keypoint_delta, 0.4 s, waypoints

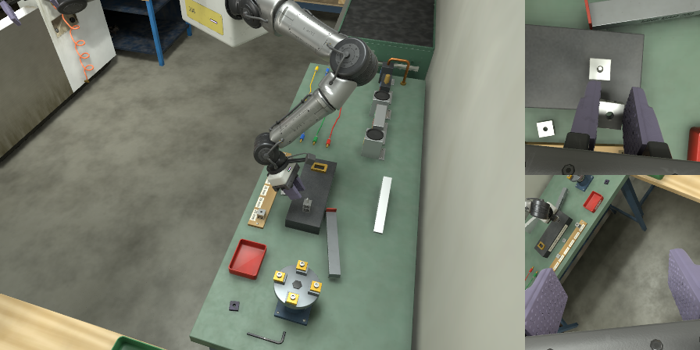R -583 426 1005, 51 61 -61, -85 25 -46, 94. L 96 899 805, 52 83 -20, -39 3 -92, 24. Base. Camera 1026, 0 72 70, 100 1 0

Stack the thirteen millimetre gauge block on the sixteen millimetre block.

R500500500 L531499499506501518492503498 B500500500
